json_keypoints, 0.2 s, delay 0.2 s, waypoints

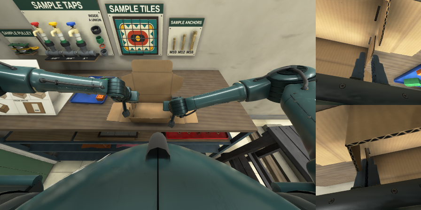R 492 -81 850, 65 -1 -76, 2 100 0, 2. L 497 142 884, 49 -4 -87, 6 100 -1, 15. Base. Head 0 50. Camera 106 0 1316, 64 0 -76, 0 -100 0
{"right": {"points": [414.5, -80.1, 941.4, 491.8, -92.5, 849.8, 492.1, -70.2, 849.8]}, "left": {"points": [437.9, 146.5, 987.9, 498.1, 159.0, 883.5, 496.2, 124.5, 884.0]}, "base": [0.0, 0.0, 0.000], "head": [0.000, 0.871]}

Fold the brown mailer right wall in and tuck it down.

{"right": {"points": [415.0, -80.3, 941.9, 491.3, -93.4, 849.5, 491.7, -70.2, 849.4]}, "left": {"points": [459.6, 257.1, 1012.1, 497.2, 231.3, 900.6, 497.1, 212.2, 906.8]}, "base": [-0.5, 0.3, 0.000]}
